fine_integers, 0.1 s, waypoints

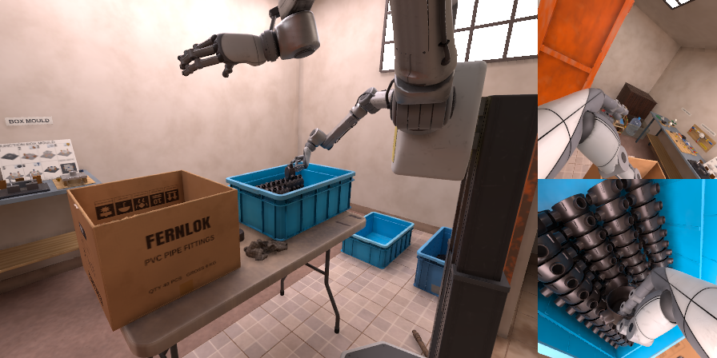R 707 -466 267, 86 35 -38, -49 32 -81, 0, tips 17 39 134, 25 54 135, 7 54 135, -11 46 60. L 538 376 706, 92 -14 -37, -19 -98 -9, 104, tips 9 10 133, 25 -112 135, 7 -113 135, -11 -113 131. Base. Camera 60 908 612, 48 -84 -26, -87 -50 -1
70742,-46648,26748,-13257,14840,-4454,0,1671,3907,13360,2453,5353,13527,673,5431,13509,-1114,4629,6006,53759,37641,70612,25562,-3161,17387,10370,877,989,13310,2492,-11246,13485,652,-11254,13531,-1135,-11312,13133,0,0,0

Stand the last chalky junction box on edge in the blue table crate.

71815,-47762,22847,-15930,10563,-3260,2,1471,6408,12360,2174,4086,12966,556,4257,12818,-1110,4518,6126,53725,37619,70641,25557,-3149,17399,10370,877,986,13311,2493,-11248,13484,652,-11251,13532,-1135,-11312,13133,-22,-9,-6
